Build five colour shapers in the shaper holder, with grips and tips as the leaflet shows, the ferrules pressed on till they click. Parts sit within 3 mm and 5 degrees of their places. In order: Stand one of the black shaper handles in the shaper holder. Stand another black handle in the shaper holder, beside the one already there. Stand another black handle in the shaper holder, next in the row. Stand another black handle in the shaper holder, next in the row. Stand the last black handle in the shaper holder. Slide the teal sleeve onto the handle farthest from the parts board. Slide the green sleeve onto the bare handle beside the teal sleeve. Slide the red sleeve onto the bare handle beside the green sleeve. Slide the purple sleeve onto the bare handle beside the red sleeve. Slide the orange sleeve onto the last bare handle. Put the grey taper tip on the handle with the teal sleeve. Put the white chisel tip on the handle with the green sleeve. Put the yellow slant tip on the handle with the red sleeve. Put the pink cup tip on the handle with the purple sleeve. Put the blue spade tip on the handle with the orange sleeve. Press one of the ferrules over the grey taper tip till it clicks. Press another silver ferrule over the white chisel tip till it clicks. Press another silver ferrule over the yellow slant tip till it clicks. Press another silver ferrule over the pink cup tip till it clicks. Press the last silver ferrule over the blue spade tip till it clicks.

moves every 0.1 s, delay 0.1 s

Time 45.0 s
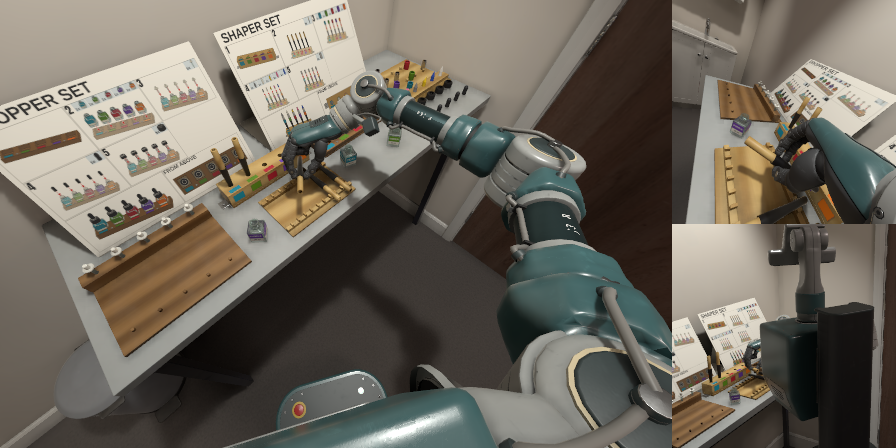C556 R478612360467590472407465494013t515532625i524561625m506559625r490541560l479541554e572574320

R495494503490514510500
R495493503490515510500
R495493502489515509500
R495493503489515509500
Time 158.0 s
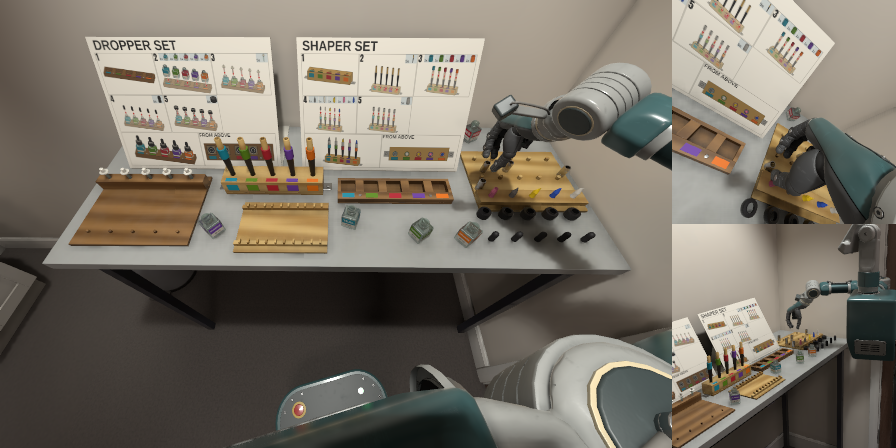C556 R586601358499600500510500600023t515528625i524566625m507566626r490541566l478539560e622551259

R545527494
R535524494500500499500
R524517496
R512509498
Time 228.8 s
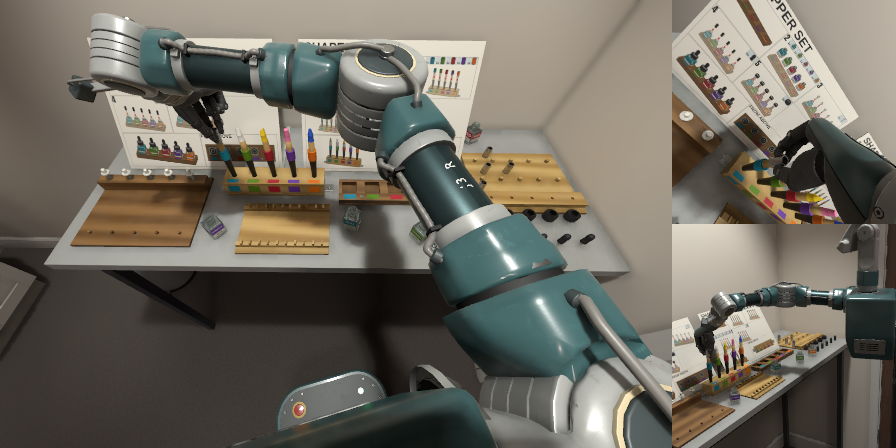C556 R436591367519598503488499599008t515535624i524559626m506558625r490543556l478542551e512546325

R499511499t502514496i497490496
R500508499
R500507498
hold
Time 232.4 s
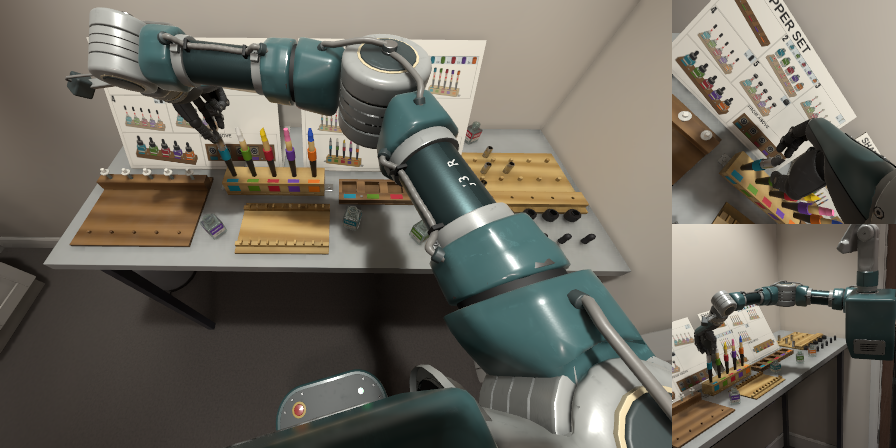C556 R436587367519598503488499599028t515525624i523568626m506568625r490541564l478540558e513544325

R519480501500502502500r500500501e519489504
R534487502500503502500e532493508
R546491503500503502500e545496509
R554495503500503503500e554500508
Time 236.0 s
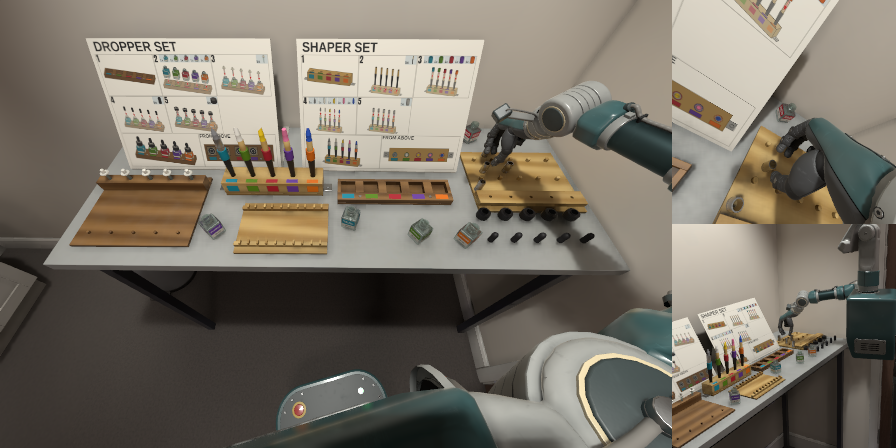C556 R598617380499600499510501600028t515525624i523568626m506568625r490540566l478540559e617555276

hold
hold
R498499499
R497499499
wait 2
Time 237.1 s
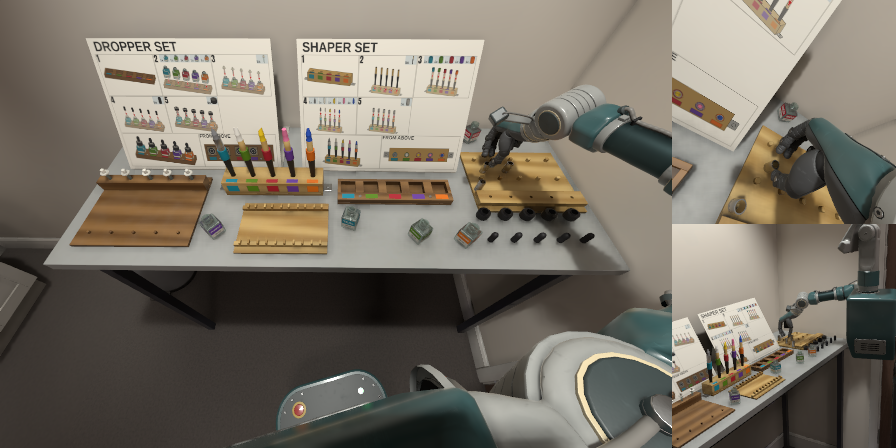C556 R598620380499600500510500600022t515528624i524564626m507565625r490540566l478540559e617555277

R500511499t500505499i500497499m500498499r500500499l501500499
R499508499t500499500i500499500m500501500r499500500l501499500
R499504499t500503499i500498499m500498499r500500499l501500500
Rt500499501i500502500m500500501r500500501
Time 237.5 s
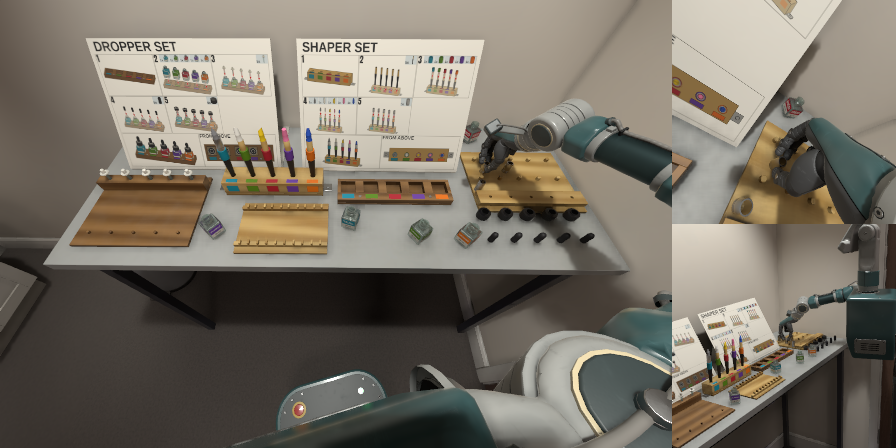C556 R598625380499600500510500600017t515531624i523562625m507563625r490540565l479539559e617556277

Rt500502500i500499500m500499500r501500500
Rt500506498i500497499m500498499r500500498l500500498
Rt500503500i500497500m500496500r499500500l500500501
Ri500497501r500500501l500500501
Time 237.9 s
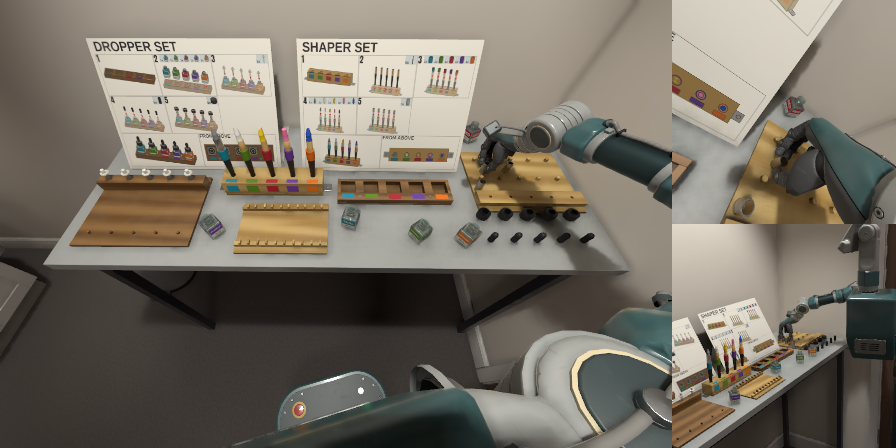C556 R598626380499600500510500600014t515533623i524561625m506562624r491540565l479539559e617556277

Rt500496501i500503501m500500501
Rt500503499i500500499m500501499
Rt501510497i499495498m499495498r500500497l500500497
R499498498t501515496i499492498m499493498
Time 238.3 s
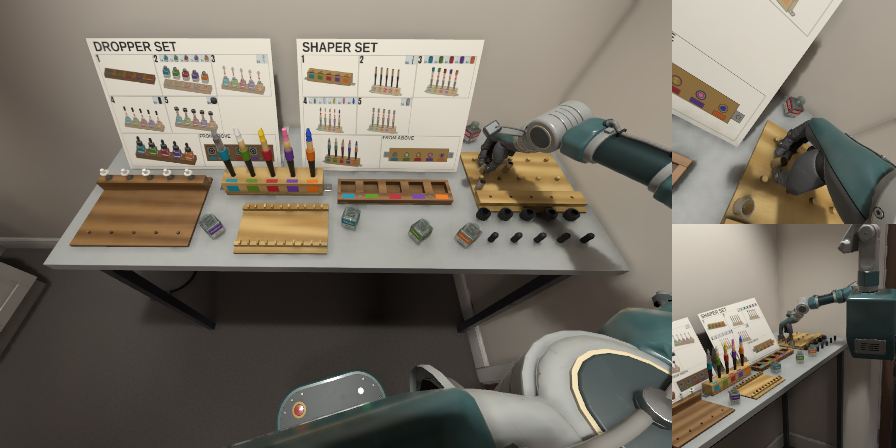C556 R598626380499600500510500600014t515532624i524561625m507561625r490540566l479539560e617556277

R499490498t501512497r500500497l501500497
R497480498m500494498r500500497l501501498
R490474498l501501498
R481472497r500500497l500500498
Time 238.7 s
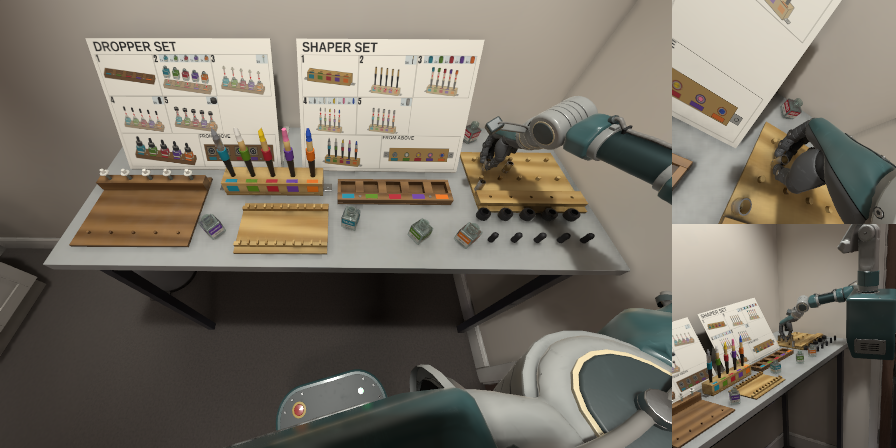C556 R598622380499600500510500600008t515535624i524559625m506559625r491540562l479540556e617555276

R469470497r500500497l500500498
R459468496e498496508
R452468496r499501498l500501498e496496512
R449470495e494497516
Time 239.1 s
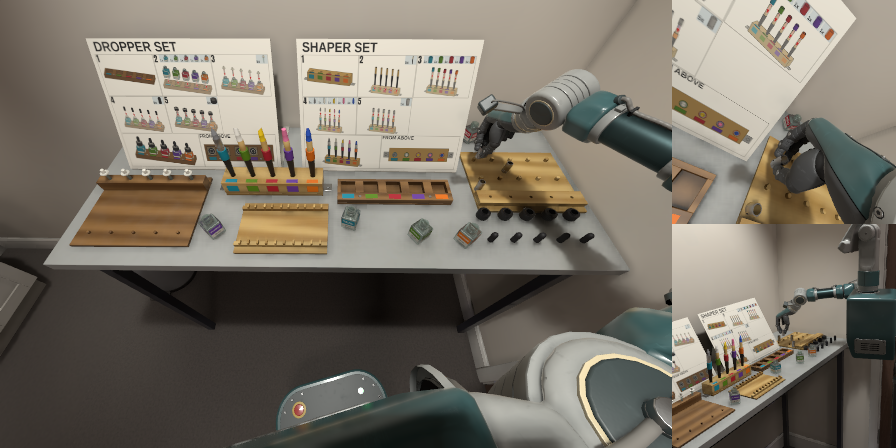C556 R587611379499600500510500600009t515535624i524559625m506559625r491540559l479540553e617554277

R448473495e492499519
R448474495r500501498l500501499e490498522
R447475495e487497526
R446477495e484496528
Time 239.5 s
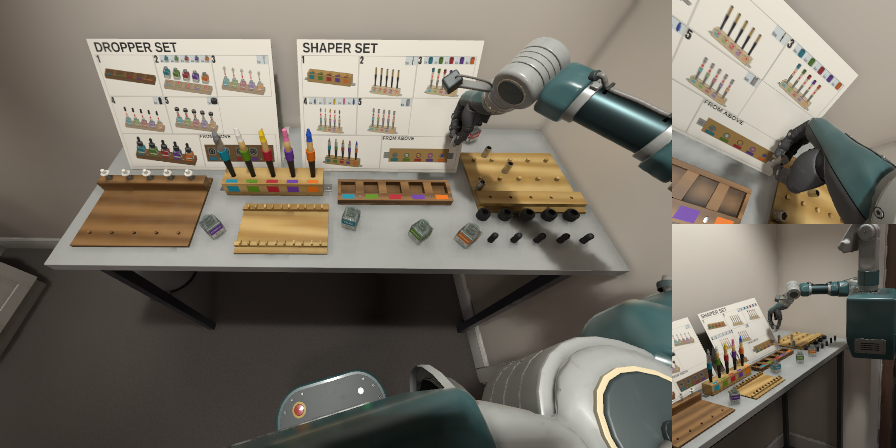C556 R567600377500600501510499600008t515535624i524559625m506559625r490541557l478541552e613553284

R445478495r500502499e481496529
R445479495e478495531
R445480495e475495532
R445481495e471493533
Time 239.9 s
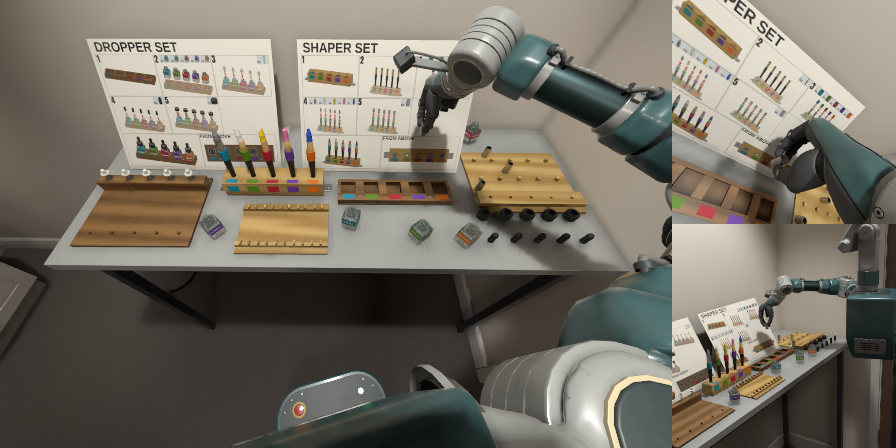C556 R545591376500600501510499600008t515535624i524559625m506559625r490543556l478542551e606551296

R445482495e469492532
R445482495e466490531
R444483494
R444485494
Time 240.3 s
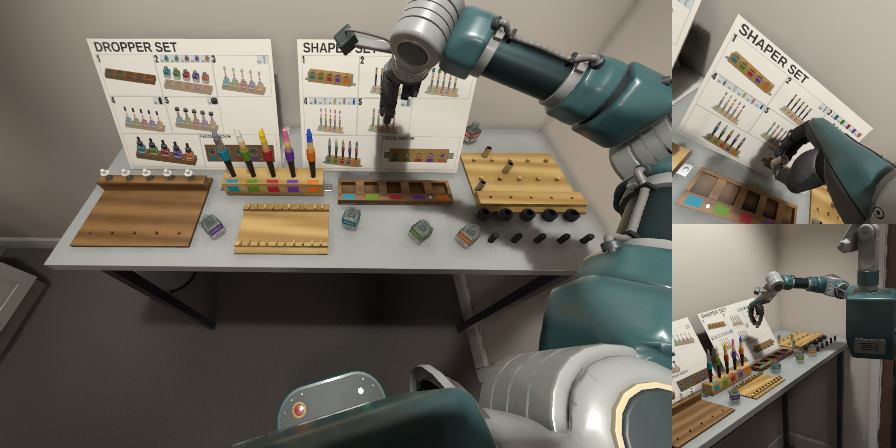C556 R523583374500600501510499600008t515535624i524559625m506559625r490543556l478542551e594548309

R443486494
R443487495
R443488495e453490522
R443490495e451490519
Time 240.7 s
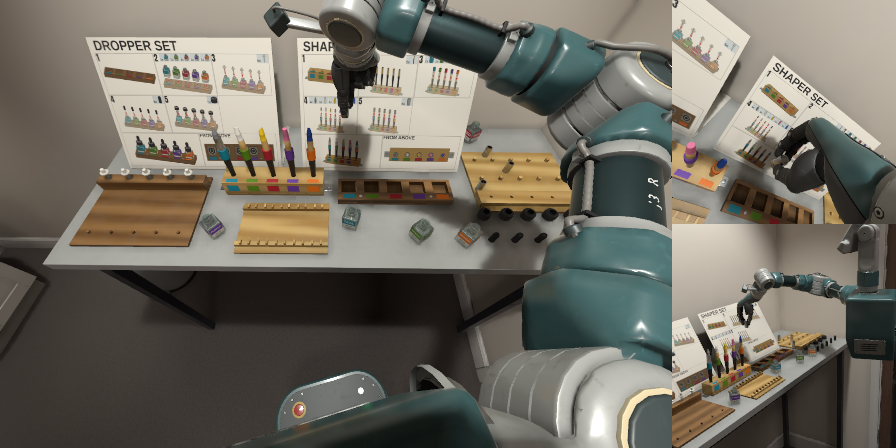C556 R501577372500600500510500600008t515535624i524559625m506559625r490543556l478542551e576544321

R443492494e449491516
R442495494e447493513
R442496494500500501500e447495510
R443499494e448495506
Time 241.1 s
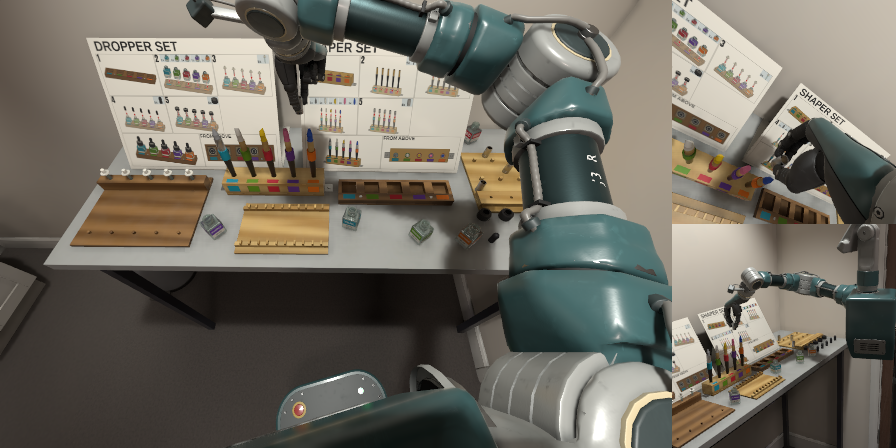C556 R478574371500600500510500600008t515535624i524559625m506559625r490543556l478542551e556541327

R445502494t500511496m500494497
R448505495
R458506495
R470506496t500508497i499495498m500496498
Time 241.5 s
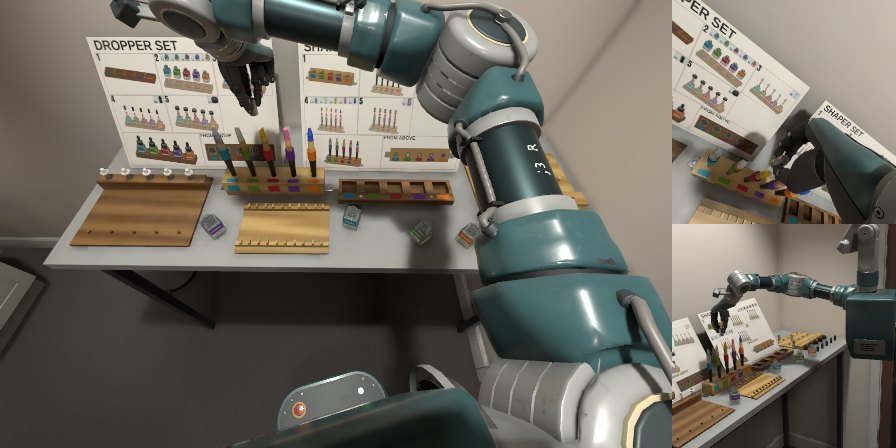C556 R456575369500600500510500600008t515535623i524559625m506559625r490543556l478542551e536539329

R485503498t500506498i499496498
Ri499496499
Rt500507498i499497499
Rm500497499
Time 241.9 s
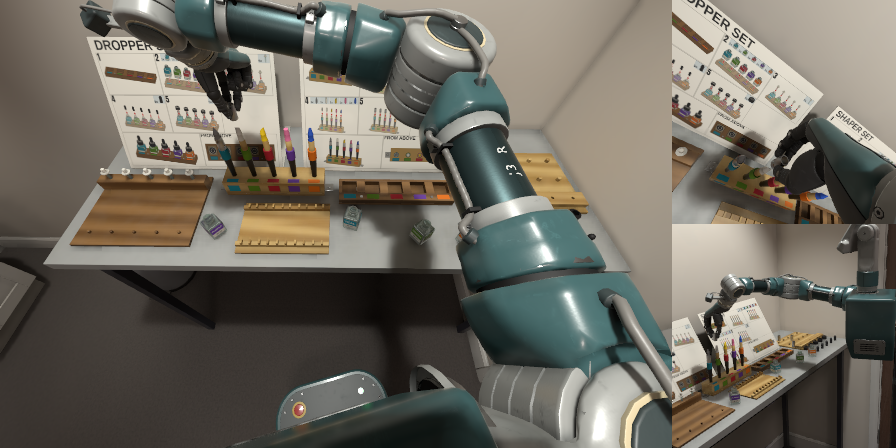C556 R448577368500600500510500600009t515534623i524558625m506559624r490543556l478542551e528540328

hold
R499499498
hold
hold
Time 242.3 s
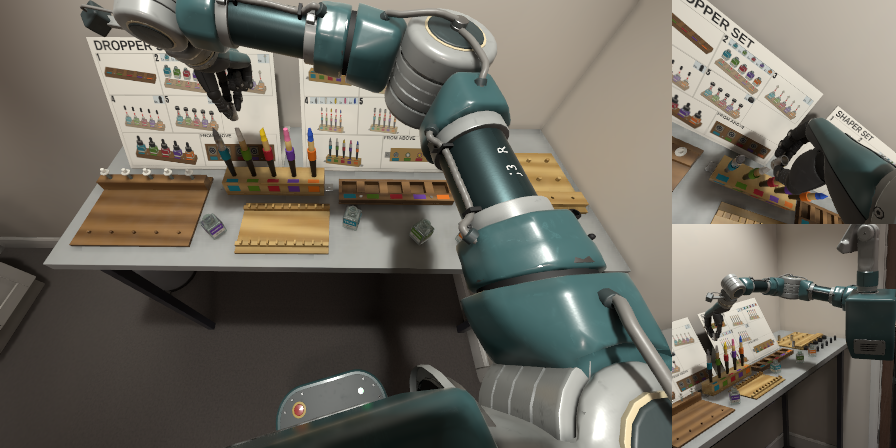C556 R448577368499600500510500600009t514534623i523558625m506559625r490543556l478542551e528540328

R500499498
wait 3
R498507496503500499500
R498514495505500499500
R498519495
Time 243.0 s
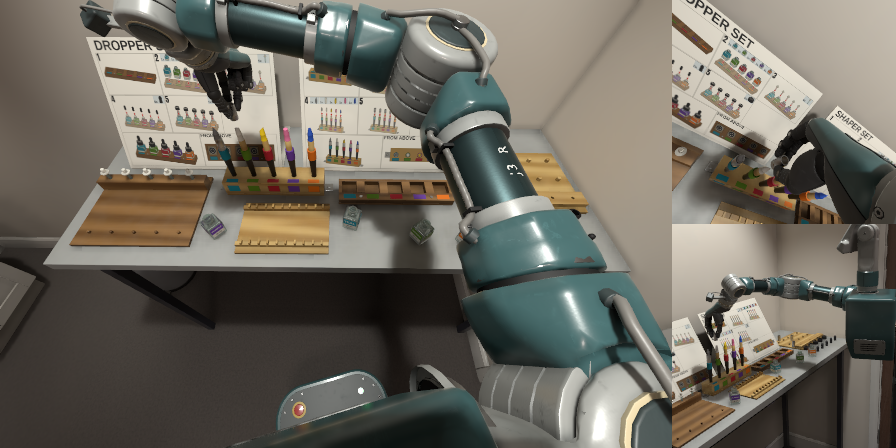C556 R448577368500600502510498600009t514534623i523558625m506559625r490543556l478542551e528540328

R499519498502500500500
R499519499
R499520499t502508498m500496498e500508501
R499520498
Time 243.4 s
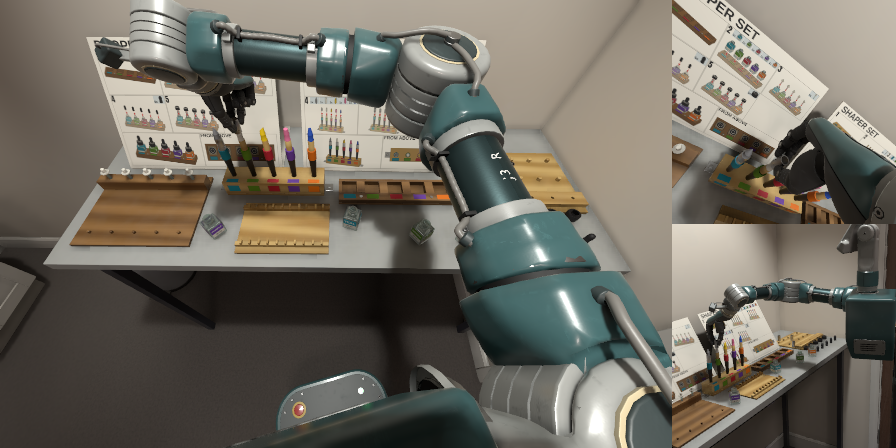C556 R448585367500600505510495599009t514534623i523558625m506559625r490543556l478542551e529545329

R500518498
R500516499
R500514499
R499511499
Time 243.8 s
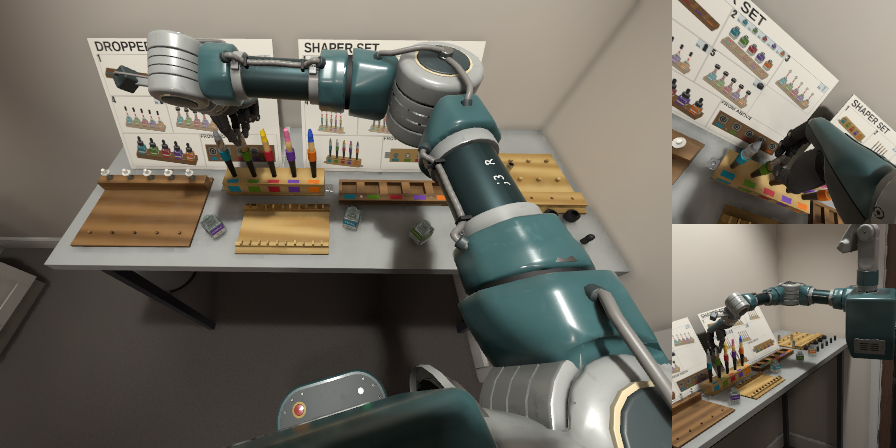C556 R448593367500600505510495599009t515534624i523559625m506559624r490543556l478542551e529548329

R499509499
R499505499
Rt500509498i499496499
Rt500510497i499495499m500495499
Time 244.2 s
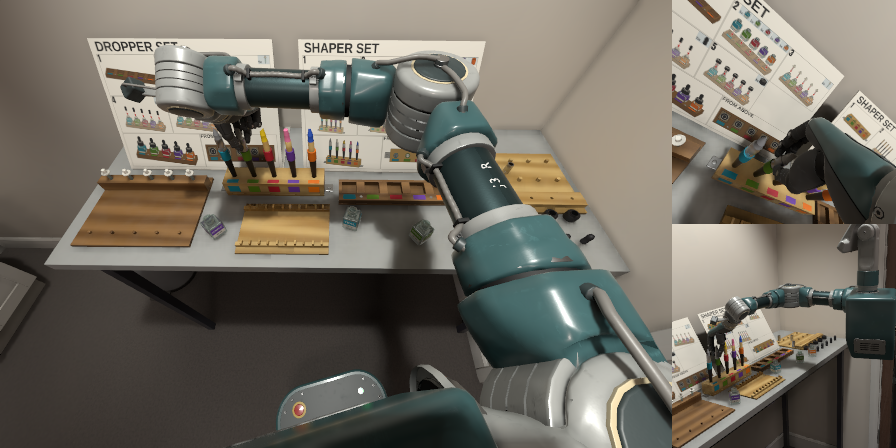C556 R448596367500600506510494599009t515534624i523558625m506559624r490543556l478542551e529550330

Rt500512496i499494498m500495498
hold
R500501498
R500497498
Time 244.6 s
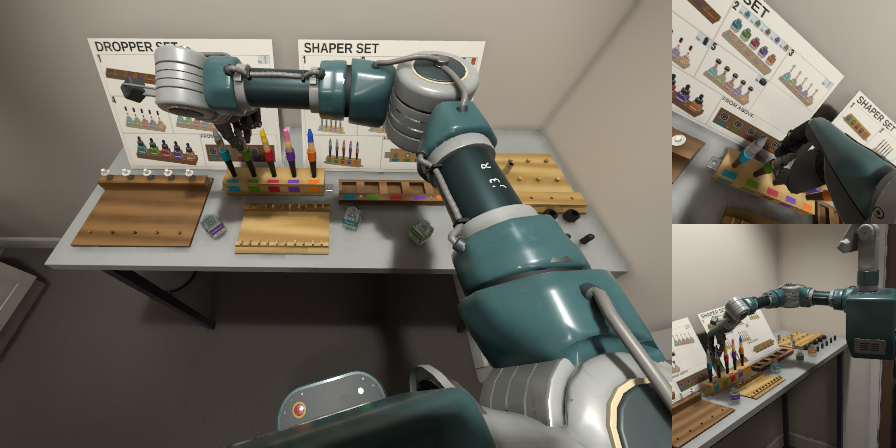C556 R448596368500600506510494599008t515535624i523558625m506559624r490543556l478542551e529550330

R499494499
R499491499
R499492498
R500495498
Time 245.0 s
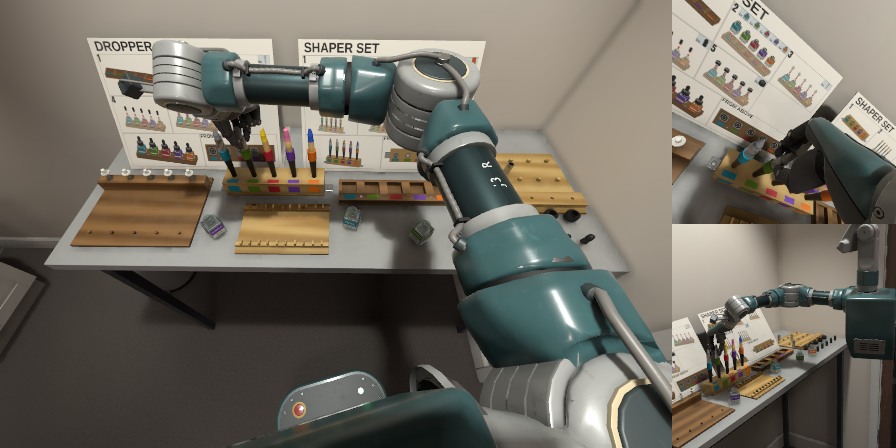C556 R448594367500600505510495599009t515535624i523558625m506559624r490543556l478542551e529549329

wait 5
R500500499
hold
hold
R499500499
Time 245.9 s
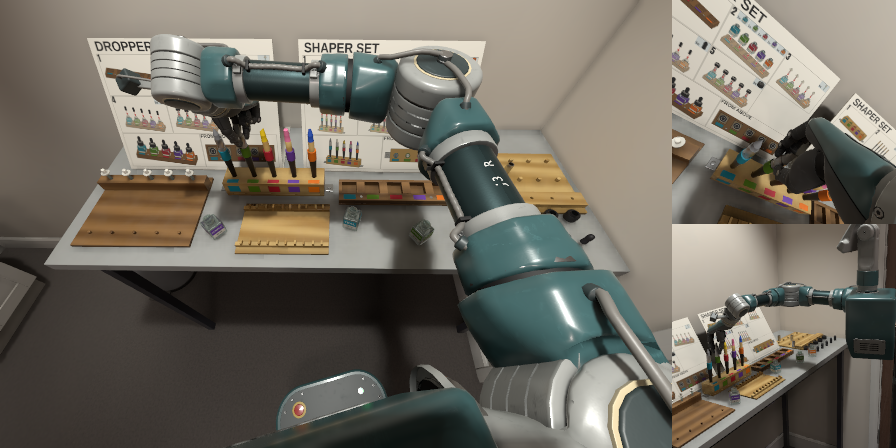C556 R448593367500600505510495599009t515535624i523558625m506559624r490543556l478542551e529549329

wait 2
R499503498500501500500
R499507498500502500500t501508497i499496498m500495498
R499506499500502500500t500503499i500499499m500498499
Rt500499500i500501500m500501500
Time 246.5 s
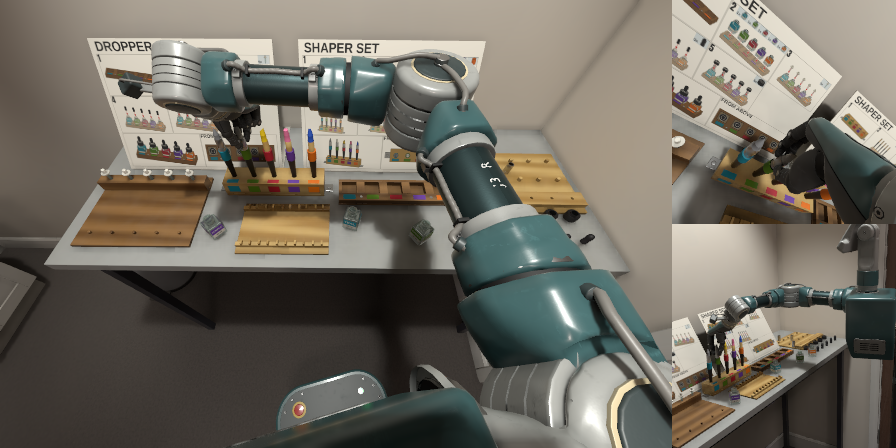C556 R448595367500600505511495599009t515534623i523558624m507559624r490543556l478542551e529550329

Ri500501500m500502500
R500499498t500499500i500502500m500502500
Rt500498500i500502500m500502500
Rt500494500i500506500m500506500r500499501l500499501
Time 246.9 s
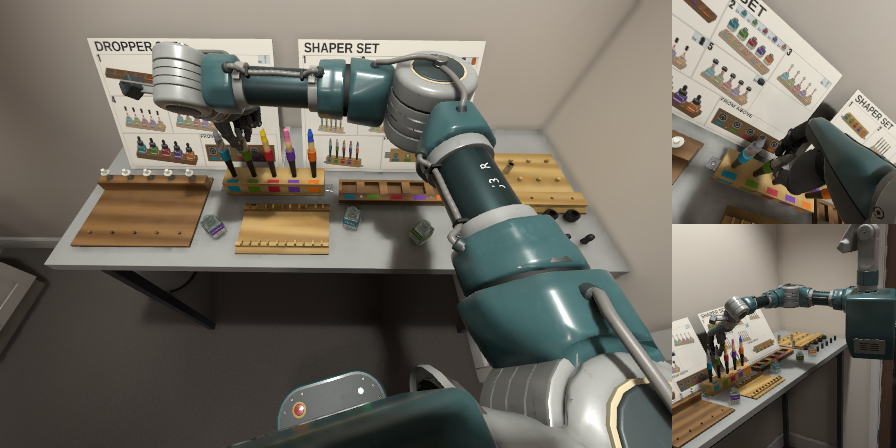C556 R448596367500600505512495599013t515533624i524561624m507562625r490543556l478542551e529550329

R499500499t500494500i500506500r500499502l500500503
R499498499t500495501i500505501r500498506l500499504
R499486499i500503501m500502501r500499504e499489499
R499473498r500499506l501497504
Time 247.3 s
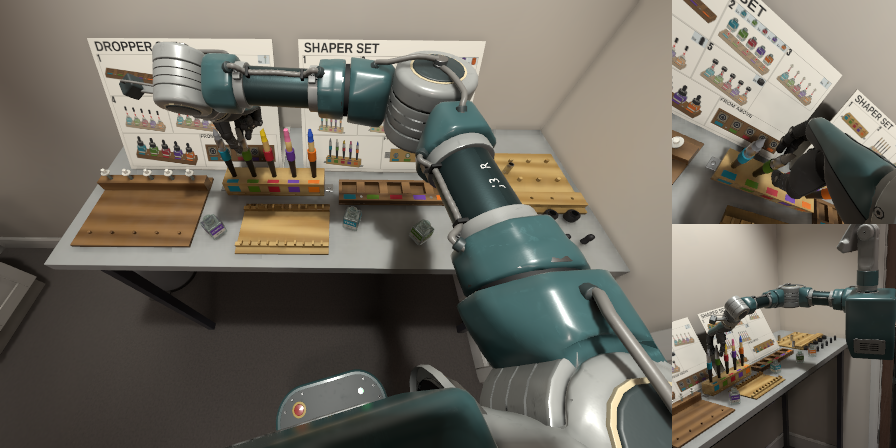C556 R448595367500600505512495599026t514526624i524567625m507567625r490541560l478541555e529550329

R500466498r500499505l501498503
R501467499l501499503
R508474501
R517480503l500500501
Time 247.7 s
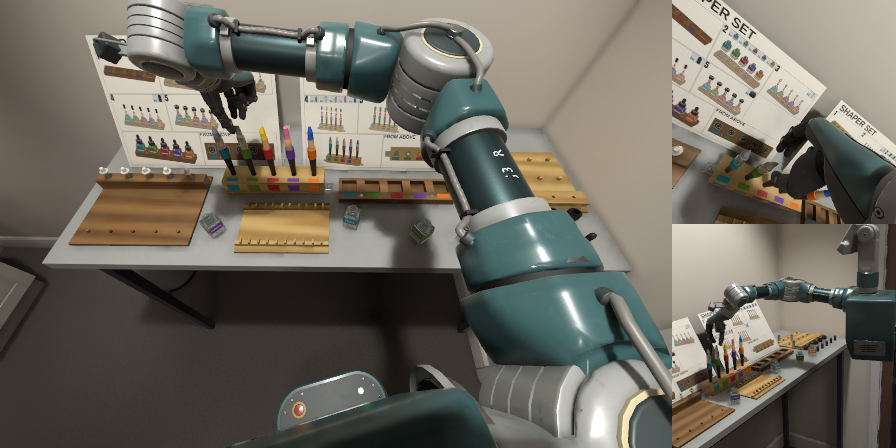C556 R449581368500600505512495599027t514526625i524568625m507568626r490540565l479539559e529542329

R532487505l500500501
R545490507e543495501
R553493508
R556495508
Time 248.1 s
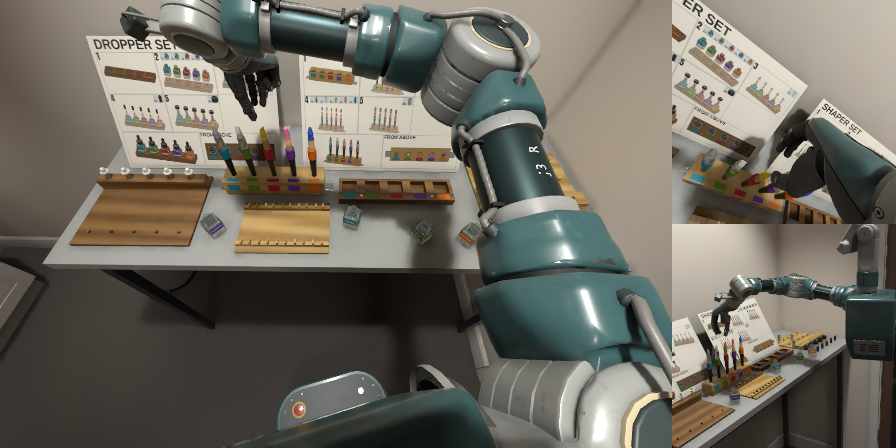C556 R463577370500600505512495599027t514526625i524568625m507568626r490540566l479539560e540541329

R556499506
R556500506
R556501505e551504486
R556502505e549503483
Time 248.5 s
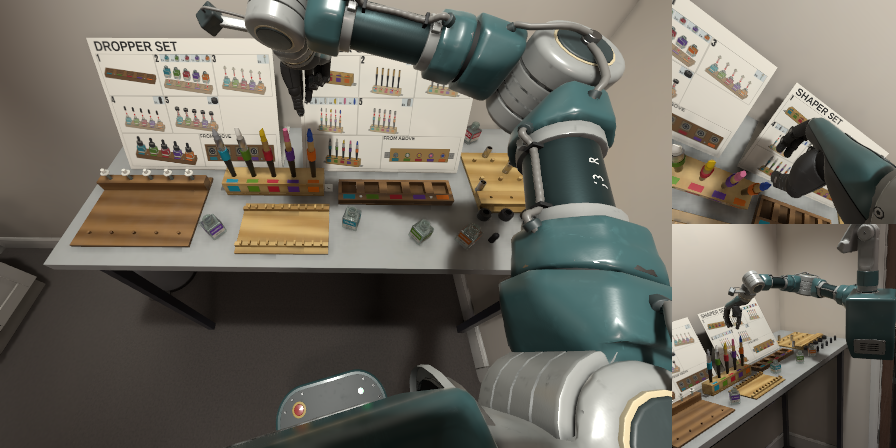C556 R486577373500600505512495599027t514526625i524568625m507568626r490540566l479539560e561542326

R556502504499500500500
R556503504
R556504504
R557506504
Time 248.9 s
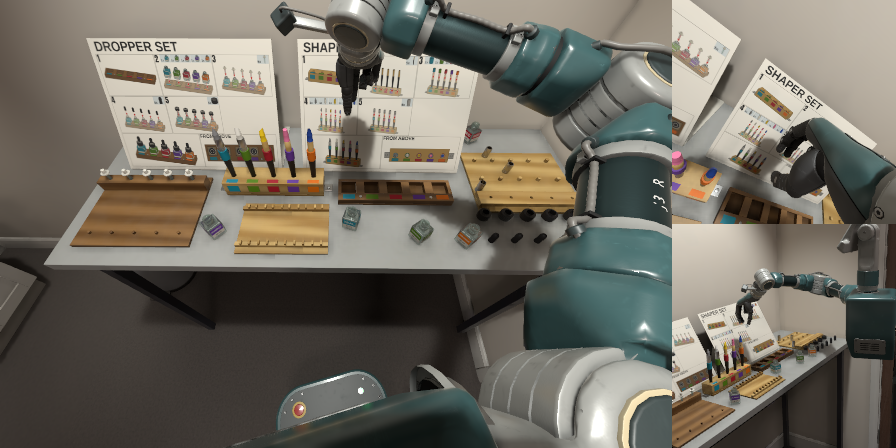C556 R509578376499600504512496599027t514526625i524568625m507568626r490540566l479539560e580544319

R557507504499500499500e539505471
R556507504
R555508504
R555510504
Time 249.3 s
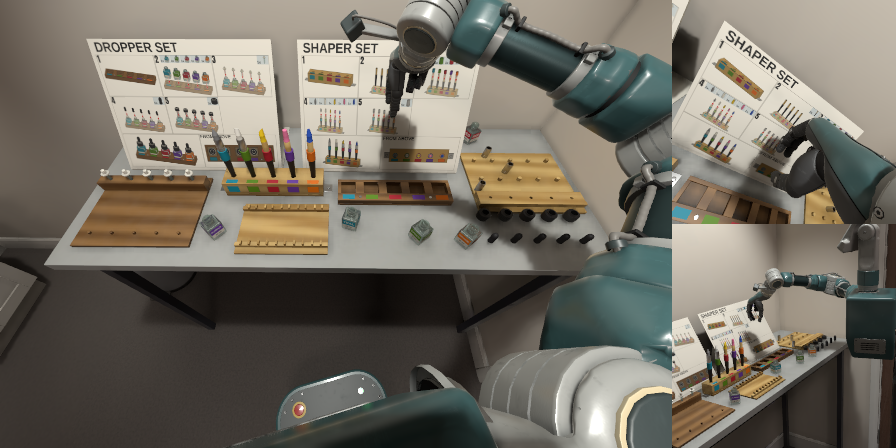C556 R531581378500600503511497599027t514526625i524568625m507568626r490540566l479539560e596547307

R556511504
R555512505499499500500
R555514505
R554516506
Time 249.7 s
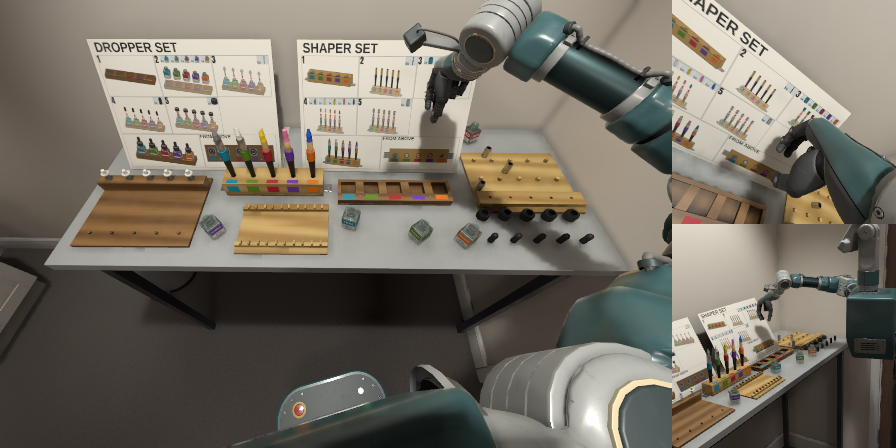C556 R554586380500600502511498599027t514526625i524568625m507568626r490540566l479539560e607551295

R553519507
R552521508
R550523510499500500500
R549526511
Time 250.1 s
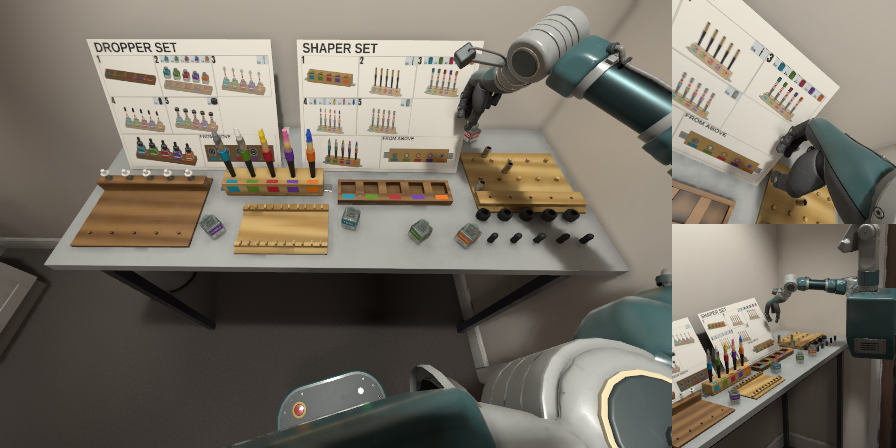C556 R576594384500600502510498599027t514526625i524568625m507568626r490540566l479539560e613553286

R546529513
R544532514500500499500
R539533515e496504508
R534533516e494504512
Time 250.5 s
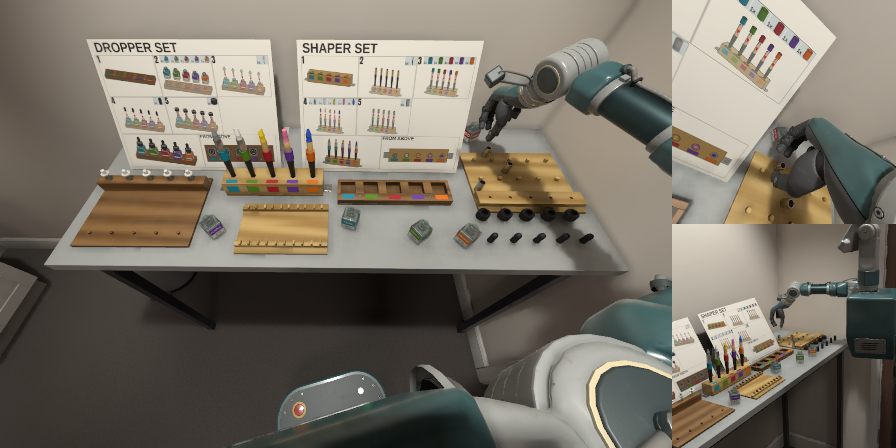C556 R594607390500600500510500600027t514526625i524568625m507568626r490540566l479539560e613555284

R525528513
R517520510
R508510504
hold
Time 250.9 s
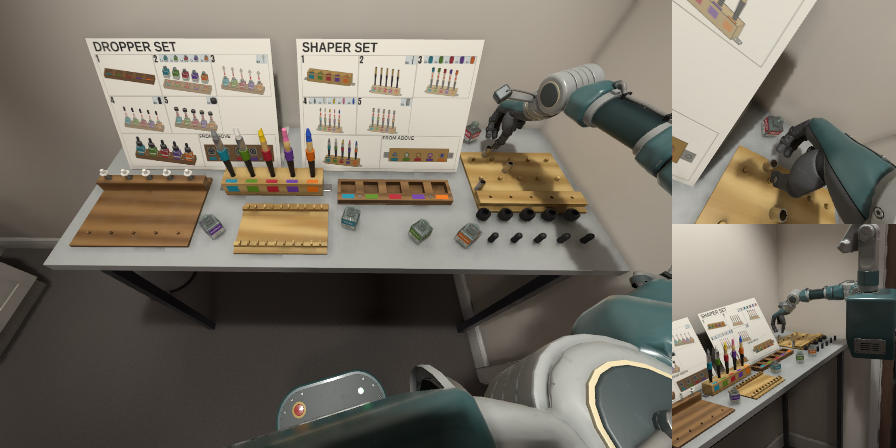C556 R604617395500600500510500600027t514526625i524568625m507568626r490540566l479539560e611556288

hold
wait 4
R498498499
hold
hold
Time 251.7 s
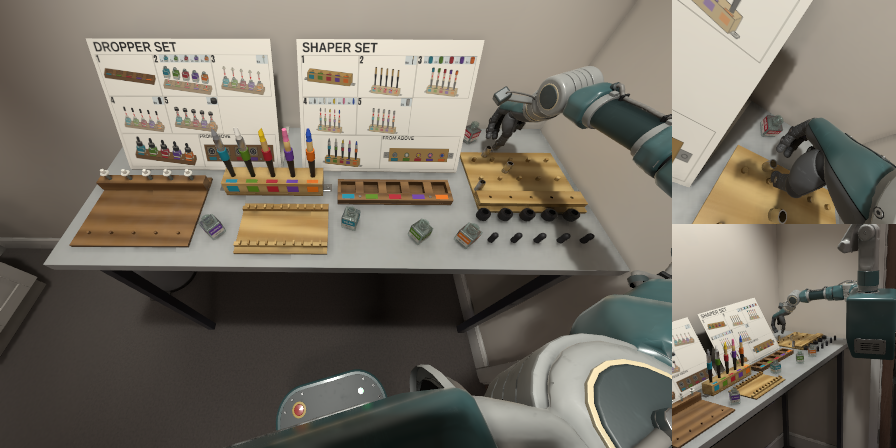C556 R604618395500600500510500599027t514526625i524568625m507568626r490540566l479539560e611556289

hold
R499509498t501504500i500497500m500496500
R500519498t501504499i500498499m500498499
R500522498t501508498i500496499m500496498r500500499l500500499
R500515499t500501500i500500501m500499500r500500501l501500500
